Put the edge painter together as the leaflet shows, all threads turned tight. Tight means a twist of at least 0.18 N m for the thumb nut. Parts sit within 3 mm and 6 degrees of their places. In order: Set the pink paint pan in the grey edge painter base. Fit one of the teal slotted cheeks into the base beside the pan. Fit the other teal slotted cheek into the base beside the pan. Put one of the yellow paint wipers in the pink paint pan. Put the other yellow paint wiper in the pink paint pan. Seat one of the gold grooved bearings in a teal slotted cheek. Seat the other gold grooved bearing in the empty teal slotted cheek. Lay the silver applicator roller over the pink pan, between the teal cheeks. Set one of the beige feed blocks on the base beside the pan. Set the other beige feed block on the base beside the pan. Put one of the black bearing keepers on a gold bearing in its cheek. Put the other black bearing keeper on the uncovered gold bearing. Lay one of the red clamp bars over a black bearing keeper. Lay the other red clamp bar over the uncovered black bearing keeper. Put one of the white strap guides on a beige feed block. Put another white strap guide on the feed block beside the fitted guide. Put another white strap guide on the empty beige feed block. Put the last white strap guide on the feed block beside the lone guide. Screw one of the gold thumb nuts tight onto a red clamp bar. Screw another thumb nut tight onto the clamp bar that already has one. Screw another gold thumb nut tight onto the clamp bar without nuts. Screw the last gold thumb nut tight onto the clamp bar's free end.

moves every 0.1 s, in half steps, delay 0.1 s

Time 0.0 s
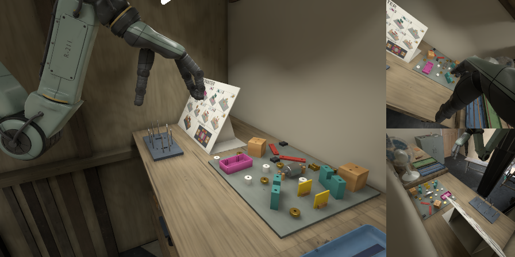C522 R482530377500600500596500528115t519487648i527625649m505626650r484626645e405543361

hold
B504500498
B513500492
B525500485
B536499479
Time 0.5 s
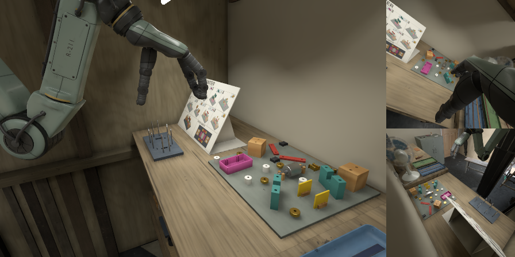C522 R486530375501600500597499526115t519487648i527625649m505626650r484626645e410543362

B545499473
R507504499 B551499471
B554499469
B553498469
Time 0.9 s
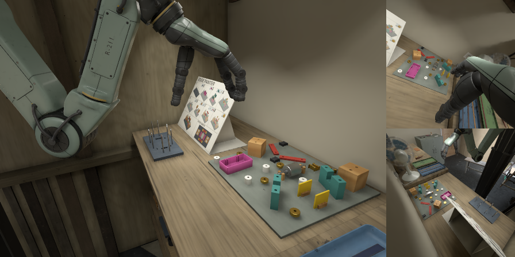C522 R510530368500600500598500517115t519487648i527625649m505626650r484626645e432543361

B549499471
B542499477
B532499481
R493496502 B521500488
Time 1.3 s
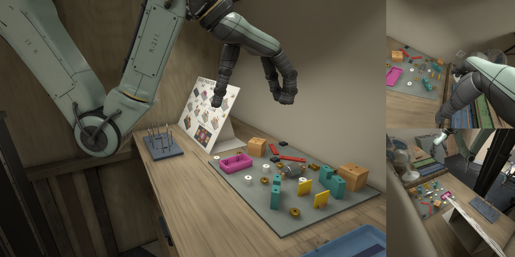C522 R530531359500600500600500510115t519487648i527625649m505626650r484626645e450543359

hold
hold
hold
hold
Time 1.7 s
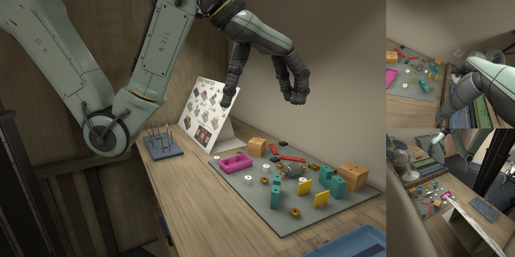C522 R530530359500600500600500509115t519487648i527625649m505626650r484626645e452543359

R504502499
hold
hold
hold
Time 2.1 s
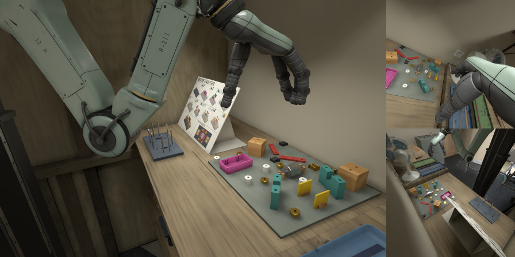C522 R531530359500600500600500509115t519487648i527625649m505626650r484626645e452543359

hold
Ri499500500m500492500r500498500
Ri496500500m500469494r500477500
Ri494500499m501440472r501439484
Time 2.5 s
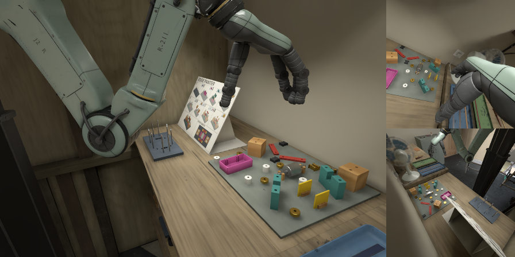C522 R531530359500600500600500509113t519487648i526625649m505613649r484619646e452543359

Ri494500499m502439447r502428449
Rm502463453r502452438
Rr502485454
Rm501497492r501499486
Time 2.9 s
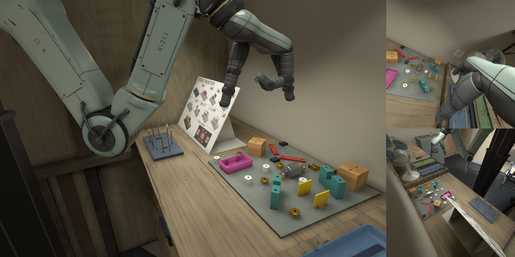C522 R531530359500600500600500509083t520487647i520625648m507553596r486548585e452543359

Rm501499494r501500495
hold
hold
hold
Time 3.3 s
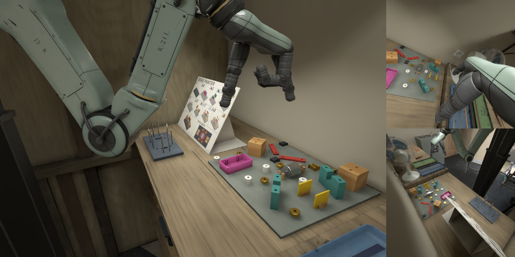C522 R531530359500600500600500509082t519487647i520625648m508552590r487548580e452543359

hold
R501514503500498500500t500502501i500491502
R499532508500492500500t500506501i500488502
R498548527500476500500t500509501i500486501
R500556546501460498500t500511501i500489500
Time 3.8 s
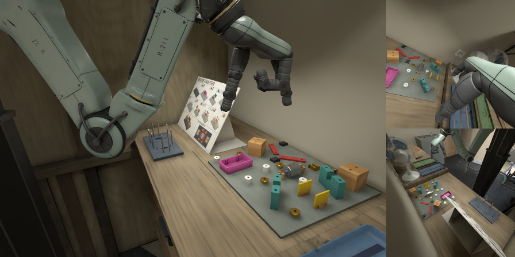C522 R531535361500600500599500514074t520490648i520615650m508552590r487548580e448545360

R500554559501450496500t500509501i500489500
R499544563501444496500t500506499i500495500
R500536565503440499500t500505498i500496500
R500530565503440499500t500507499
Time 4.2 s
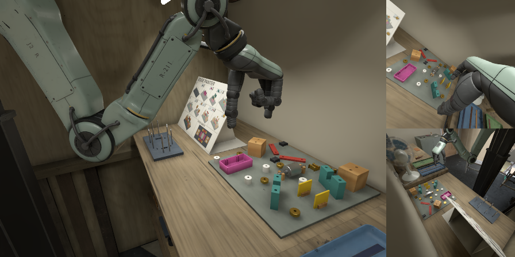C522 R531546374501600500586499551057t520502649i520603650m508552590r487548580e444547361

R500526565503442497500t500501500
R500522565503442499500t500506501i500491500m500500498r500500498
R500520565503442499500t500502500i499500500m500501500r499500500
R500522565504442499500t500504500
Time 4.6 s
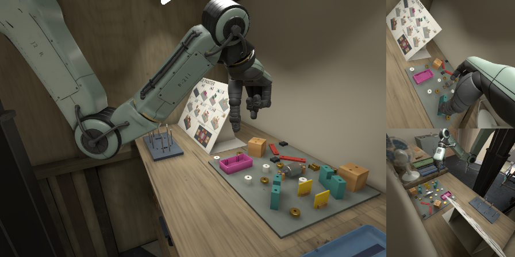C522 R531551386502600501559498580051t520506649i520600650m508552589r487548580e447546363

R500526565504440499500t500499500i500503500m500500501r500500501
R502530566504440499500t499502500i500501500
R502536566504442499500
R501546563502442501500t500502500
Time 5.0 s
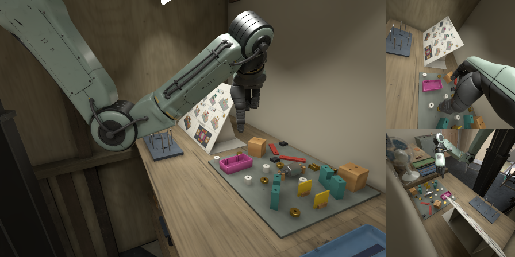C522 R531558403501600505512495599048t519509649i519601650m508552590r487548580e456541367

R501564563502444501500
R501578561504446499500
R500592551503454499500
R501598536502468501500
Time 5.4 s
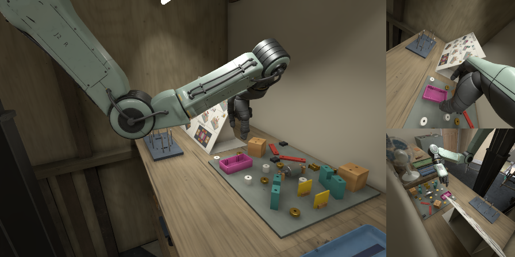C522 R531574416498600506470494595047t519511649i519601650m508552590r487548580e464537373

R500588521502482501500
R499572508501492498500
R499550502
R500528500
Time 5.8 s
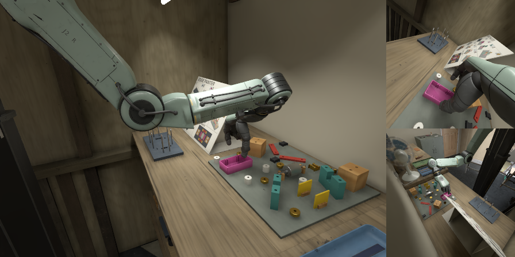C522 R530592421496600506458493590047t520511649i519601650m508552590r487548580e466536375

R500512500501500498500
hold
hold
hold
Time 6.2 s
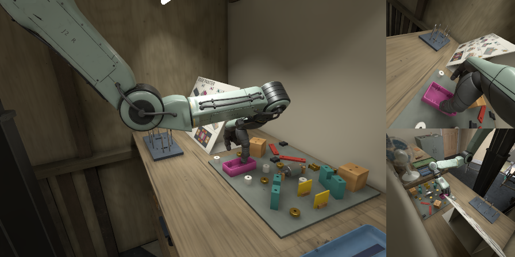C522 R531595421497600507458493590047t520511649i519601650m508552590r487548580e466536375

hold
R505510497500502500500t500502500i500497500
R510520495498504499500t500504500i500495500
R508534496i500495500
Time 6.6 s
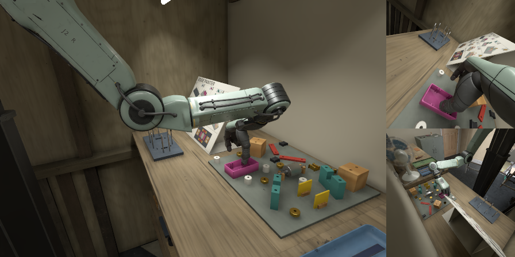C522 R531596420497600506459493591046t520511649i519600650m508552590r487548580e466536375

R503542499t500504500i500495500
R497544501t499504500i500495500
R496550501t498504500i500495500
R496550501t498505500i500495500
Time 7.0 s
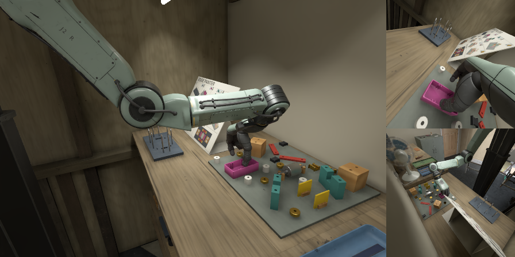C522 R533599420500600503460497591038t521515648i519593650m508552590r487548580e467534376

Ri500495500
Ri500495500
Rt497505501i500495500
R493546502i500495500
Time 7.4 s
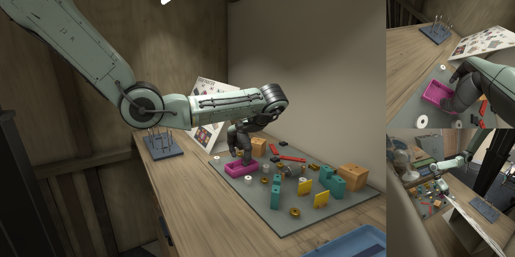C522 R533599419501600500460500592034t522517647i520587650m508552590r487548580e467535376

Ri501495500
Ri501495500
Ri500495500
Ri500495500
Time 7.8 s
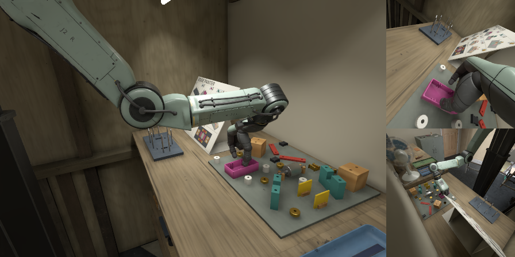C522 R533599420501600500460500592031t522517648i520581650m508552590r487548580e467535376

Rt497505501i500495500
Rt497500501i501495500
Ri500495500
Ri500495500
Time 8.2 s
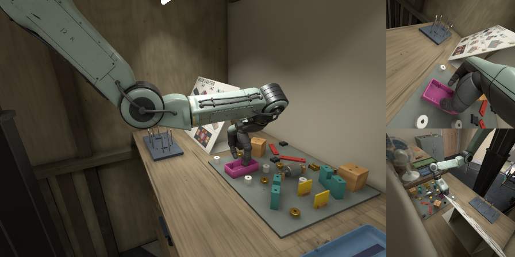C522 R533599420501600500460500592028t522516648i521575650m508552590r487548580e467535376

Ri500495500
Ri501494500
Ri501494500
Ri501494500
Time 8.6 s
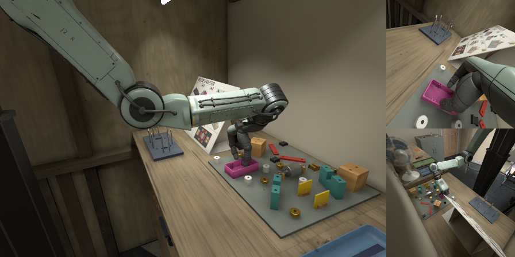C522 R533599420501600500460500592025t522516648i522568651m508552590r487548580e467535376

Ri501494500
Rt497510500i501492497m500500499r500500499
Rt498519499i502485494m500500496r500500496
Rt499526497i504481491
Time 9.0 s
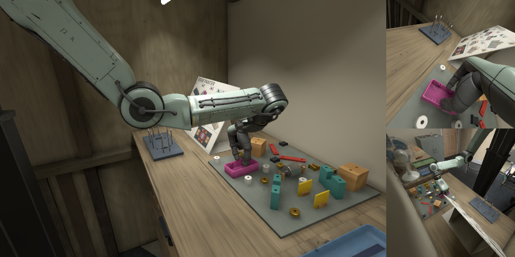C522 R533599420501600500460500592023t522516648i522564650m508552588r487548578e467535376

R494540500t499524497i503484493r500500498
R492530499514498509500t498513500i497501499m500500501r500500501
R499506497515498507500t498485502i495538508m500500503r500500503
R496498499518498508500t499477502i495548508m500500504r500500503
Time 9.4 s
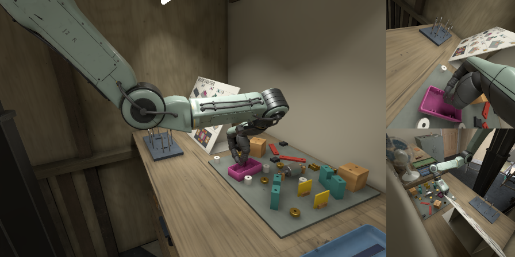C522 R532602420497600505459494591010t520529648i524564649m508552587r487548578e467535375

R496494501517498507500i496537501
R494504500i497520499
R497512501
R499508502
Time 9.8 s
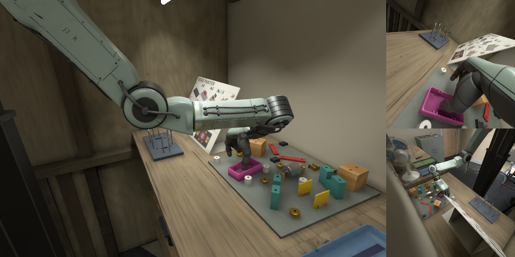C522 R531602420494599512459487590047t520511648i519601650m508552590r487548579e469534374

Ri500501500
hold
hold
hold
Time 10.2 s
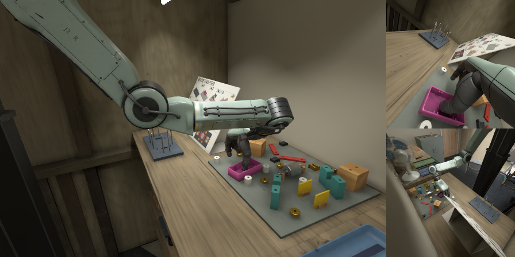C522 R531602420494599512459486590047t520510648i519601650m508552590r487548579e469534374

hold
R500492500
R500478500
R500458500
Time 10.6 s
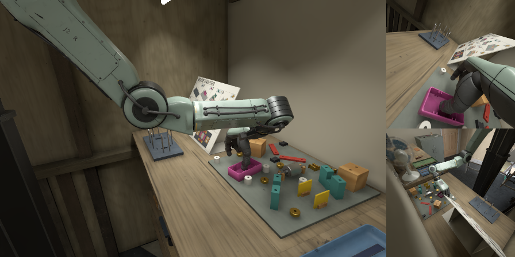C522 R531600421494599512459486590047t520510648i519601650m508552590r487548579e468534374

R500442500
R500442500
R500452500
R500466500
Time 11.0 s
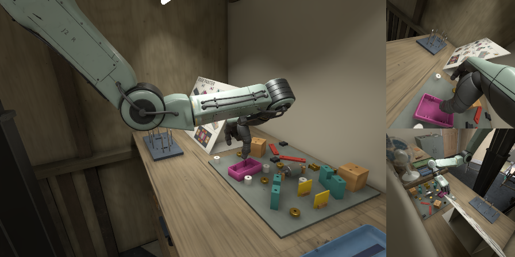C522 R531588421494599512459487590047t520510648i519601650m508552590r487548579e467535374

R500480500
R500490500
hold
hold
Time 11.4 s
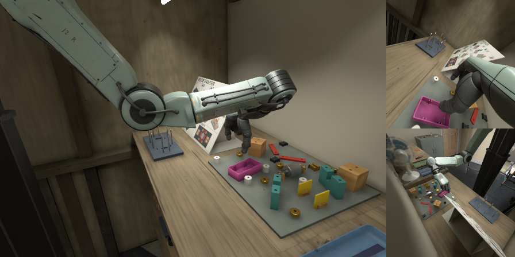C522 R531585421494599512459487590047t520510648i519601650m508552590r487548579e467535374

hold
hold
R500492500
R503486499
R507494490499494497500
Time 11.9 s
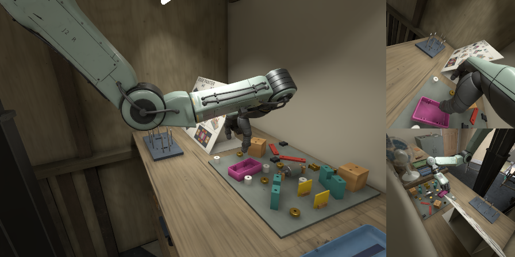C522 R531583420494599512459486590047t520510648i519601650m508552590r487548579e468535374

R514508477497490497500
R521526467495486496500
R524542464493484496500
R519546473495488496500
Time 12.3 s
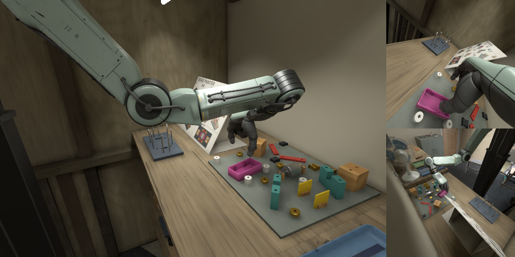C522 R535587415495599509451490586047t520510648i519601650m508552590r487548579e471532374

R512542483497492497500
R504532493
R503520499
hold
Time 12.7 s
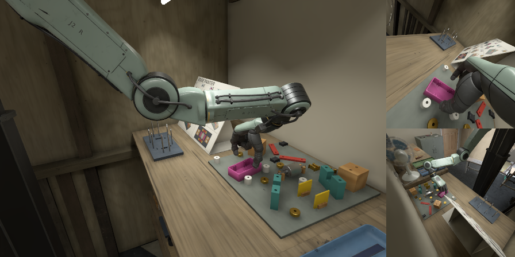C522 R537596412496600507446492584047t520510648i519601650m508552590r487548579e476529373

R500502500
hold
hold
hold
R500508500498500499500t500505500i500496500
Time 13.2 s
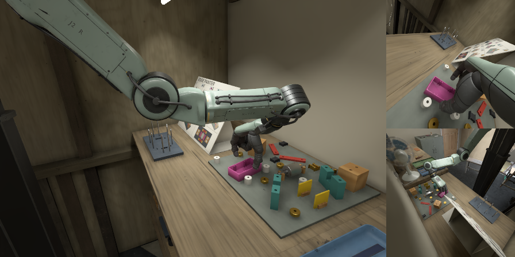C522 R537596412497600507446493584047t520510648i519601650m508552590r487548579e476529373

R500518500t500506500i500495500
R500528500t500506500i500495500
R500534500t500505500i500495500
R500528500t500504500i500495500
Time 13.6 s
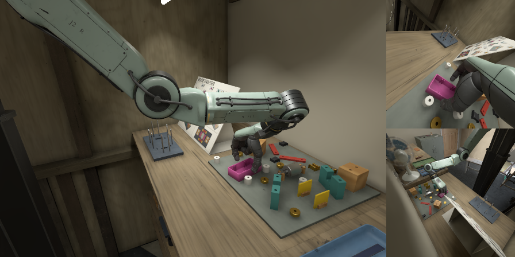C522 R537602412496600506446493584038t520517648i519596650m508552590r487548579e477528374

R500516500t500504500i500495500
R500506500t500503500i500495500
Rt500499500i500499500
Rt500506499i501493499m500500498r500500499
Rt501515498i502486498m500499496r500500497
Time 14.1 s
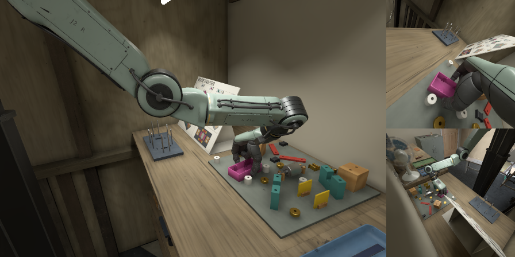C522 R537604412497600506446493584034t520519649i519592650m508552590r487548579e478527374

Rt501521497i502480497r500500496
Rm500500496
Rt501521496i502479496m500500496r500500497
Ri503479496m500500496r500500497
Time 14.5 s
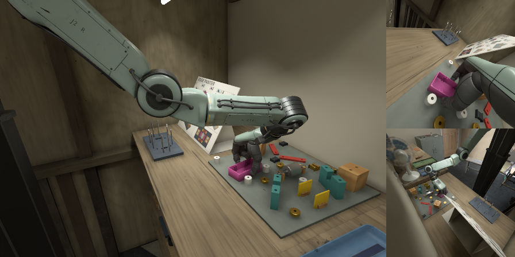C522 R537604412497600506446493584031t520521648i519590650m508552584r487548575e477527374

Rm500500496r500500497
Rm500500496r500501497
R500498500m500500496r500501497
R498486499
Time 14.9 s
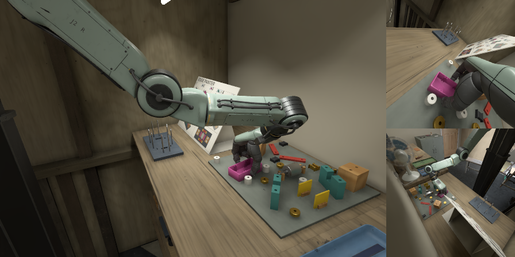C522 R537604412497600506446493584031t520521648i519590650m508552579r487549571e477527374

R497472501m500501498r500501497
R492454506500504500500
R484442512502510501500
R471448524502518501500m500502498r500502499
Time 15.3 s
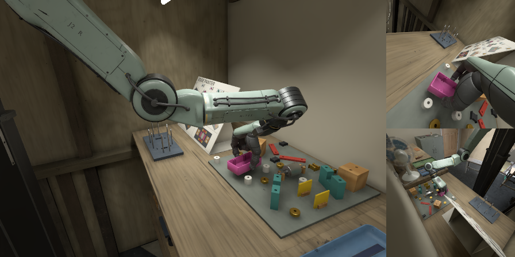C522 R535594413497600506449493586031t520521648i520590650m508553577r487550568e472532373

R460462533502524501500
R452468539501528503500
R443472545503532503500
R438476549504536501500
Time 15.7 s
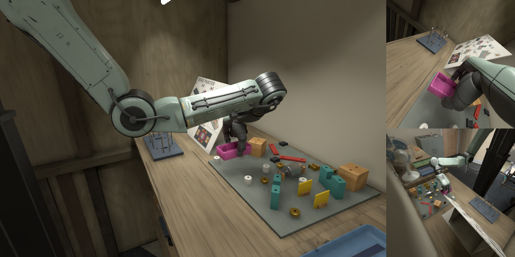C522 R527587420498600507466493594032t520521648i520590650m508554575r487552567e461539373

R433480552504540499500
R427482558504544499500
R420484565504546501500
R418484566504548499500
